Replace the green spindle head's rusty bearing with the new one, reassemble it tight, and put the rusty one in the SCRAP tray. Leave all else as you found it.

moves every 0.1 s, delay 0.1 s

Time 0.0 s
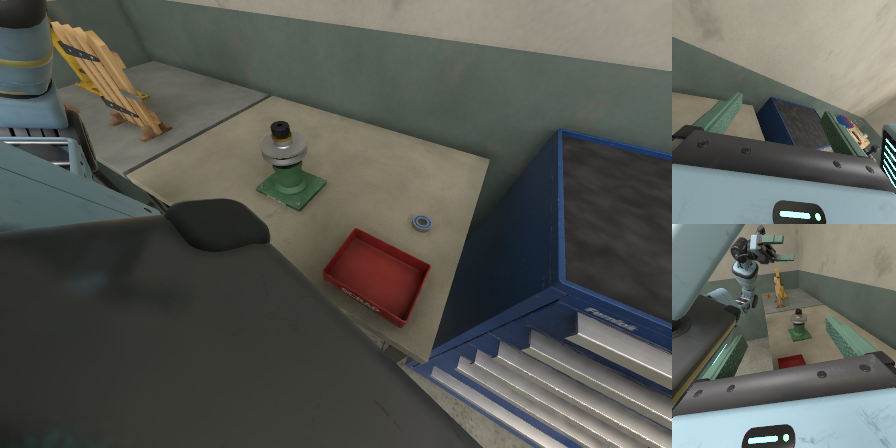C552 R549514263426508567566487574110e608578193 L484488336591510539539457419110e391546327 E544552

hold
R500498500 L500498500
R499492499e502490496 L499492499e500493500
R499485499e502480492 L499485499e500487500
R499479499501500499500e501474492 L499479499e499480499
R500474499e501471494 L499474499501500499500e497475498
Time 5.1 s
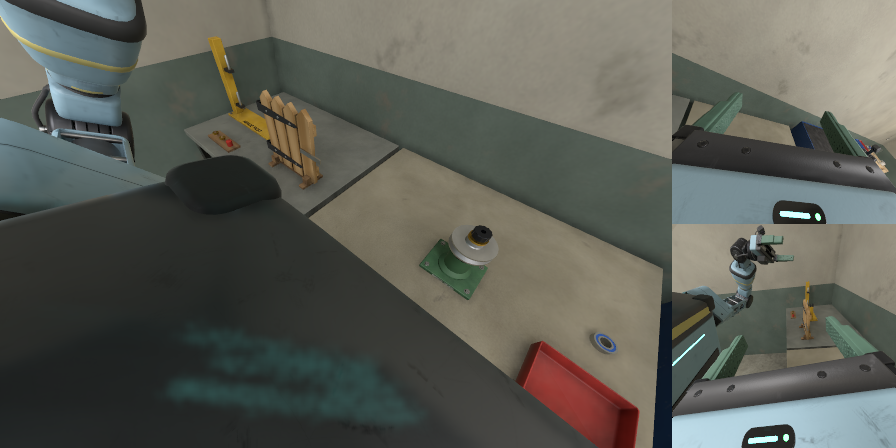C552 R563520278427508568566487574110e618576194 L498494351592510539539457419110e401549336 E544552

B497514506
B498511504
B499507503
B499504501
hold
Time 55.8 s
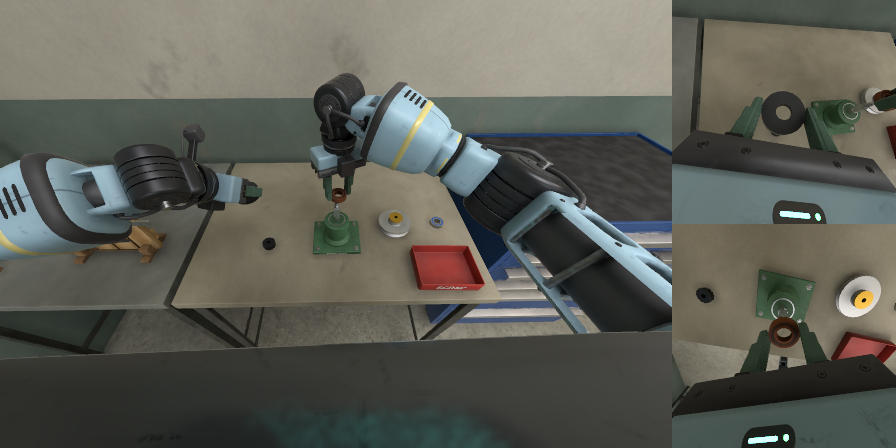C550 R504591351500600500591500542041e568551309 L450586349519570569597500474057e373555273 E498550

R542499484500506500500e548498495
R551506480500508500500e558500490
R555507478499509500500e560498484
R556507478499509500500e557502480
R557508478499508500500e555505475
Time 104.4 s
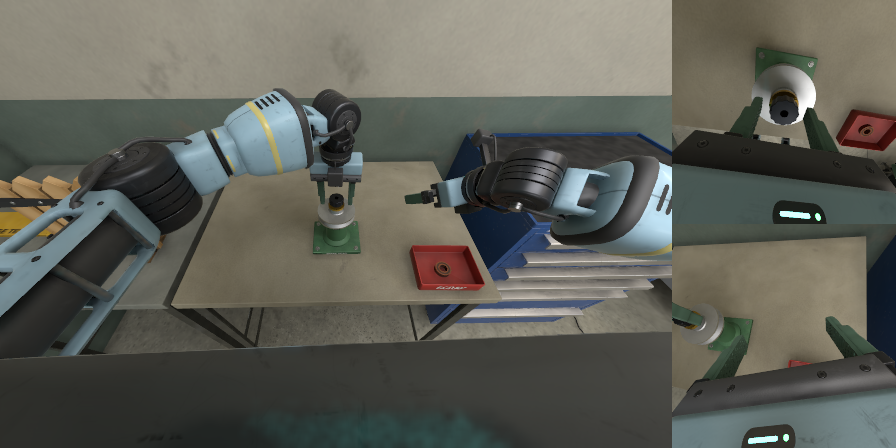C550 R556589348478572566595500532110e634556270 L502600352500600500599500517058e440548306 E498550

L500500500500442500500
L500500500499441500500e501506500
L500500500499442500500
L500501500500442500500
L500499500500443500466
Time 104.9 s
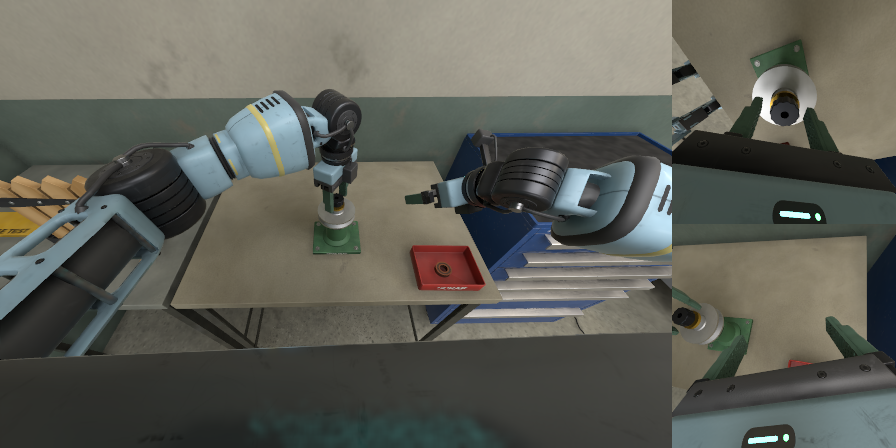C550 R556589348478572566595500532110e634556270 L502600352500600500532500595058e440550305 E498550

L499500500500461500500
L500500500500484500500
hold
hold
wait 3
L500500499500524500500
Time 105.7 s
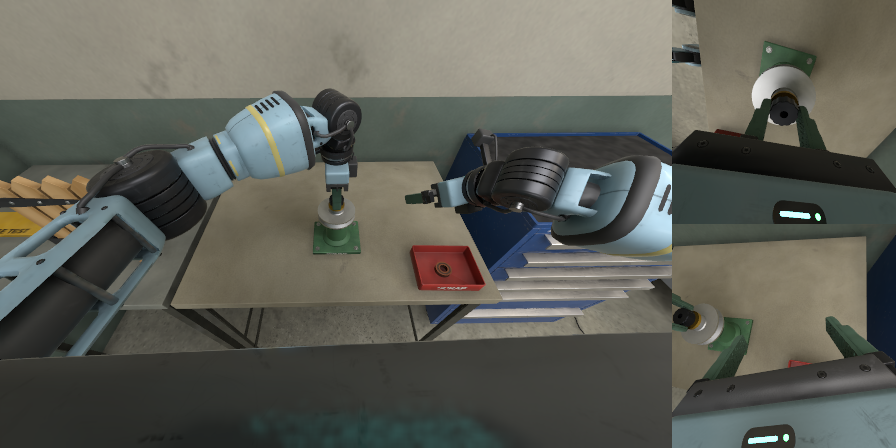C550 R556589348478572566595500532110e634556270 L502600352500600500497500600036e440551305 E498550

L500500499500548500500
L500500499500558500500
L500500499500560500500
L500500499500558500500
L500500499500559500500
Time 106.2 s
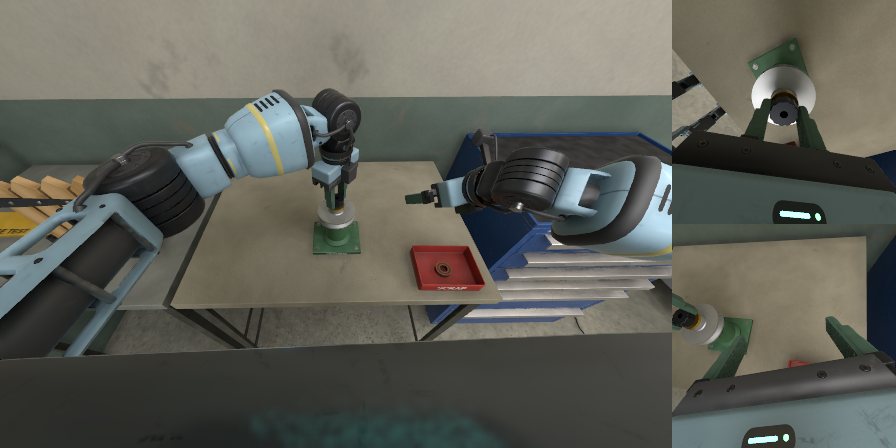C550 R556589348478572566595500532110e634556270 L502600352500600500575500566036e440549305 E498550

L500500499501560500500
L500500499501559500500
L500500499501559500500
L500500499500559500500
L500500499500559500500
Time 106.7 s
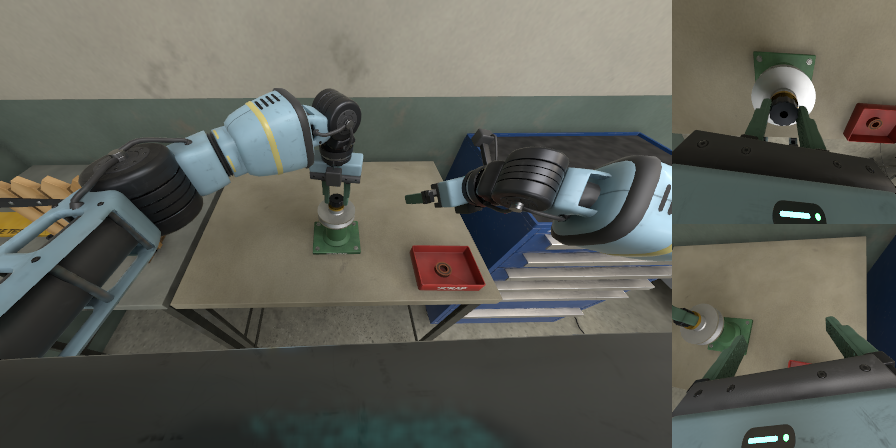C550 R556589348478572566595500532110e634556270 L502600352500600500593500463036e440548305 E498550

L499500499501559500500
L499500499501558500500
L499500499501559500500
L499500499501559500500
L499500499501559500500
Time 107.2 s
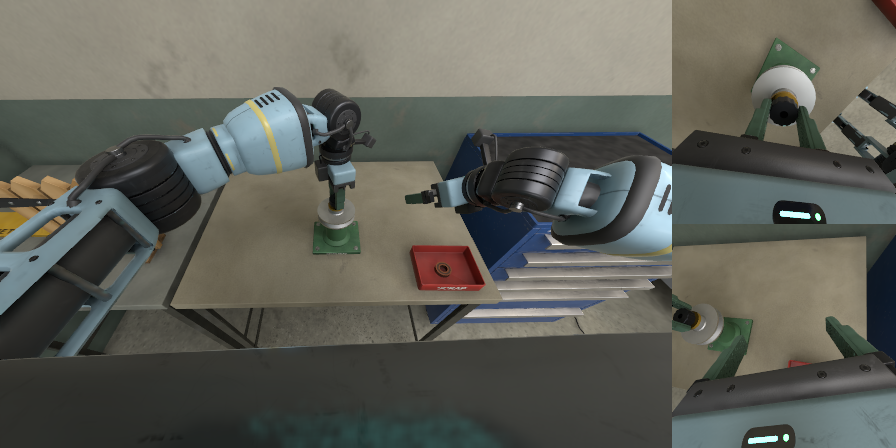C550 R556589348478572566595500532110e634556270 L502600352501600500510499401036e440547305 E498550

L499500499501559500500
L499500499501559500500
L499500500501558500500
L499500500501559500500
L499500500501559500500
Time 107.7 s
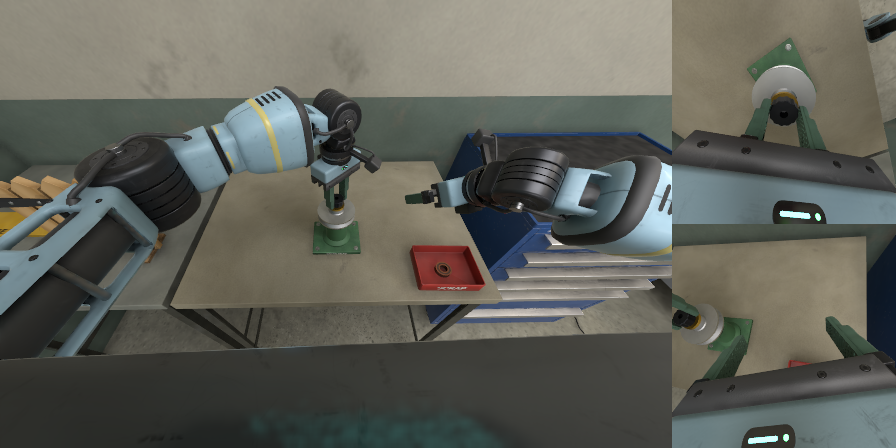C550 R556589348478572566595500532110e634556270 L502600352500600499416499445036e440546306 E498550

L499500500501559499500
L499500500501559499500
L500500500501555499500
L500500500501535499500
hold
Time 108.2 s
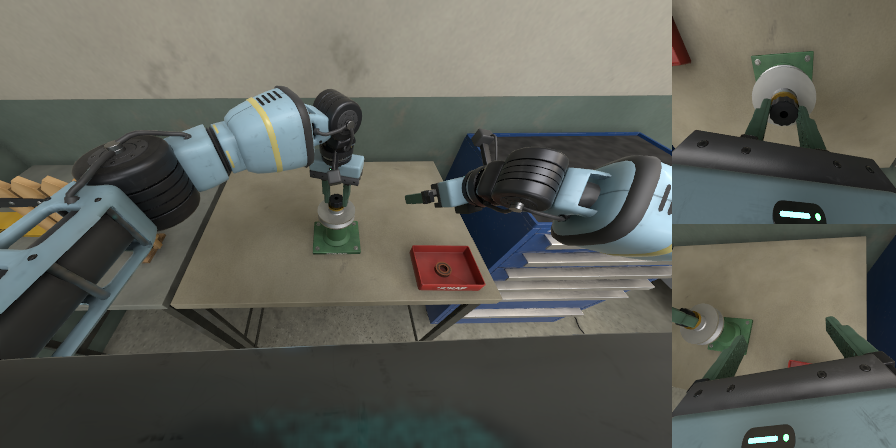C550 R556589348478572566595500532110e634556270 L502600352499600500410500543036e440546306 E498550

hold
L500500500500500500500
hold
hold
L500500500500500500510
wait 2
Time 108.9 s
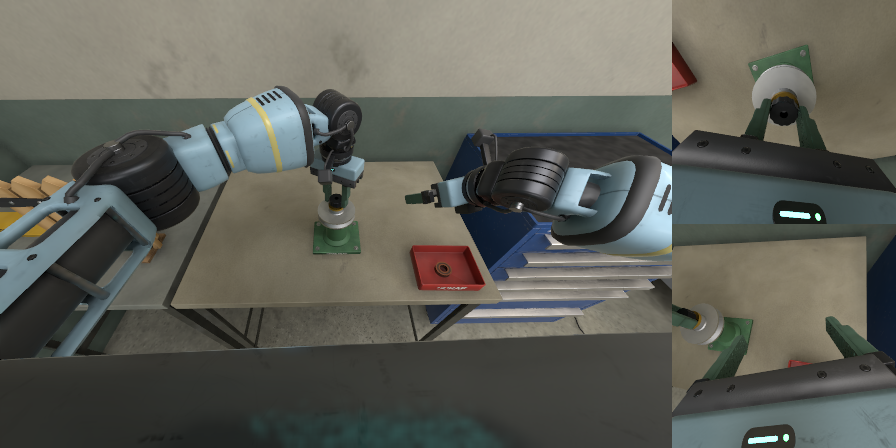C550 R556589348478572566595500532110e634556270 L502600352499600500412500547046e440546306 E498550

hold
L500500500500496500504
L500500500500476500500
L500500500500454500504
L500500500500444500500
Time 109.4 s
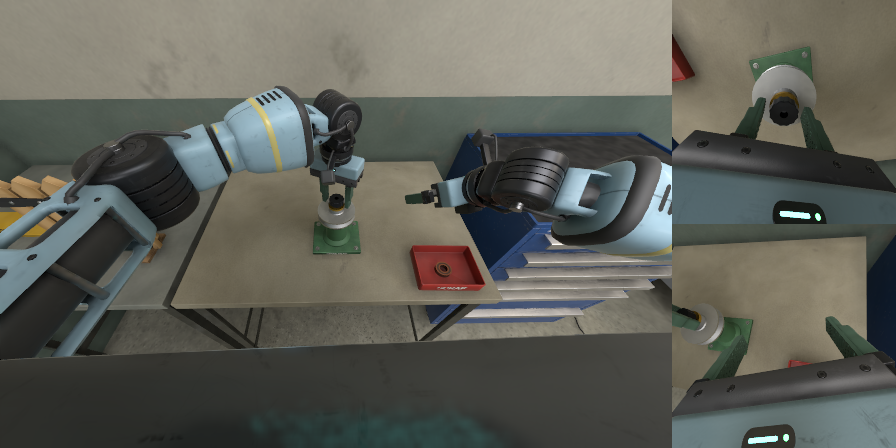C550 R556589348478572566595500532110e634556270 L502600352499600500403500524054e440546306 E498550

L500500500500442499504
L500500500500442499500
L500500500500441500500
L500500500499442500500
L500500500499442500500
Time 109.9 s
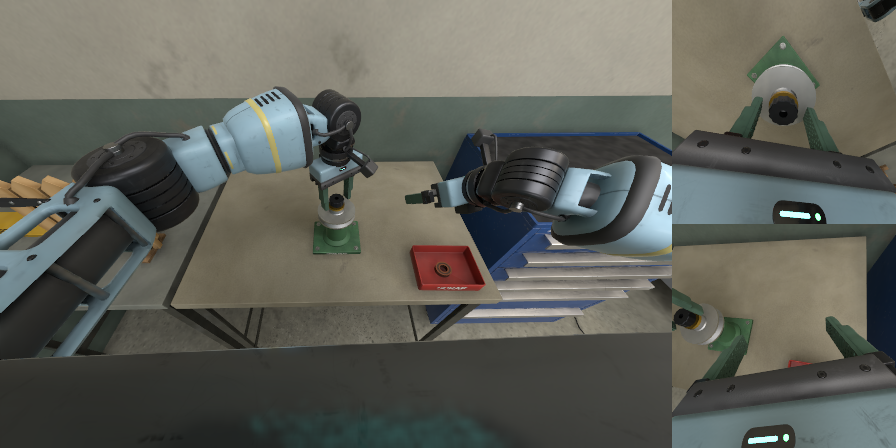C550 R556589348478572566595500532110e634556270 L502600352500600500433500425058e440546306 E498550

L500500500500442500500
L500500500500442500500
L500500500500442500500
L500500500500442500500
L500500500500441500500
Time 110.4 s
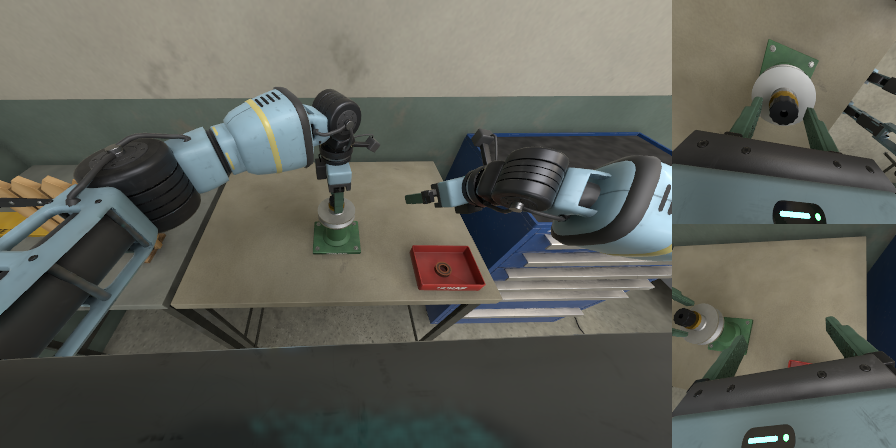C550 R556589348478572566595500532110e634556270 L502600352500600500535500406058e440547306 E498550

L500500500500442500500
L500500500500442500500
L500500500500442499500
L500500500500442499500
L500500500499442500500e502506499
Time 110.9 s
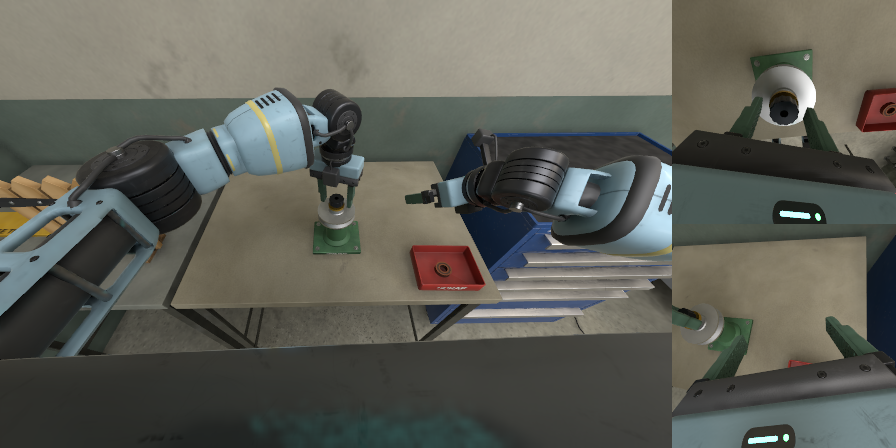C550 R556589348478572566595500532110e634556270 L502600352500600501599500488058e439548306 E498550

L500500500499442500500
L500500500500442500500
L500501500500442500500
L500500500500443500500
L500500500499442500500
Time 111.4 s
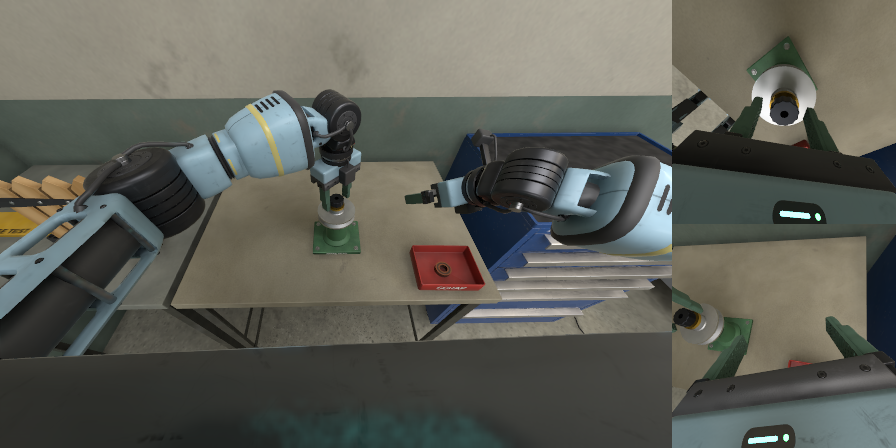C550 R556589348478572566595500532110e634556270 L502600352500600500557500582058e440550305 E498550

L500500500499446500466
L500500500500466500500
hold
L500500500500498500500
hold
